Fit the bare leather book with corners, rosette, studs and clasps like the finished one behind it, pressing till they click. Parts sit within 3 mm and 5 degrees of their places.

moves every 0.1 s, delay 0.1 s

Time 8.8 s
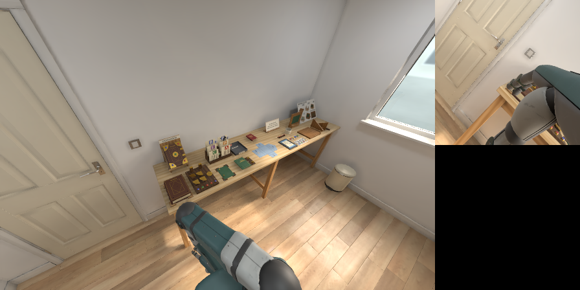C536 R478730314462588529435453559096t515488623i523605624m506606625e472633325 E487537

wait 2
Ri501500500
Ri502500500m501500500
Rm502500500
Rm502500500
hold
Ri501500500
hold
Rt500501500i501499500m500499500
R501496516500505500500m500498500
R503491541500512499500i500498501m500499500
R507486560499517499500t500502501i500498501m500497500
R511484565499518499500t500503501i500497501m500499500
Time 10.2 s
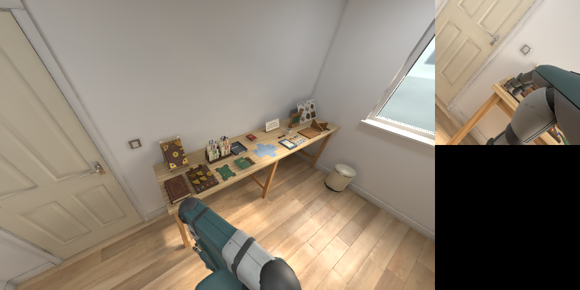C536 R479728322465588532440453564096t515489623i524604624m506605625e476628331 E487537

R517482563499517499500t500506502
R523480560499517499500t500512502i500495501m500497500
R529478558499517499500t500507502i500498501
R534478555499516499500t500519502i499491502m500489501
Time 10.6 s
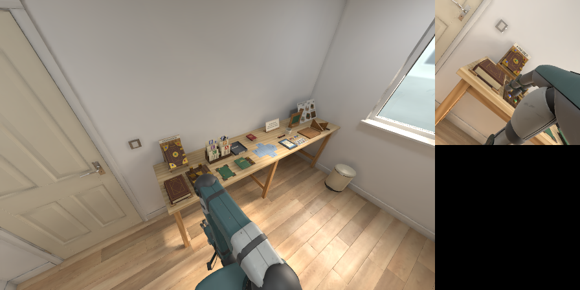C536 R485721348475589538457455578092t515495625i524601626m506603625e492609345 E487537

R539477551500516499500t500499500i500499500m500498500
R543475547500516499500t500515501i499492501m500491500
R546474543499515499500t500491497i500502498m500500499
R549474540499515499500t500494499i500503499m500498500
